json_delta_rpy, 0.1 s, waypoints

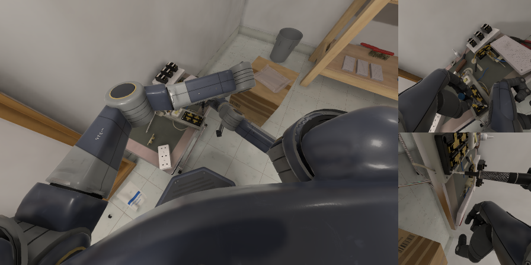R 490 -270 522, 52 -62 -59, 77 64 0, 13, tips 18 27 106, 18 67 108, 7 44 74, -10 40 66, -21 39 59. L 437 -154 614, 1 4 -100, -77 -64 -4, 5, tips 15 -36 124, 24 -55 125, 6 -58 125, -10 -43 56, -22 -42 51. Camera 91 -21 1083, 42 -13 -90, -31 -95 0

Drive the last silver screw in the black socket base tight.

{"right": {"position": {"x": -0.6, "y": 0.5, "z": 0.9}, "rotation": {"roll": 0.0, "pitch": 0.1, "yaw": -0.9}, "grip": 0.15, "thumb": {"thumb_x": 0.0, "thumb_y": 0.1, "thumb_z": 0.0}, "middle": {"middle_x": 0.0, "middle_y": 0.0, "middle_z": 0.1}, "ring": {"ring_x": -0.1, "ring_y": 0.5, "ring_z": -0.3}, "little": {"little_x": -0.4, "little_y": 1.1, "little_z": -1.2}}, "left": {"position": {"x": 0.0, "y": 0.0, "z": -2.0}, "rotation": {"roll": 0.0, "pitch": 0.1, "yaw": -0.6}, "grip": 0.00, "thumb": {"thumb_x": 0.8, "thumb_y": -9.2, "thumb_z": -3.1}, "index": {"index_x": -1.2, "index_y": 3.9, "index_z": -1.5}, "middle": {"middle_x": -0.2, "middle_y": 6.9, "middle_z": -3.0}, "ring": {"ring_x": 0.6, "ring_y": 1.3, "ring_z": 0.4}, "little": {"little_x": 0.7, "little_y": 0.8, "little_z": 0.6}}}
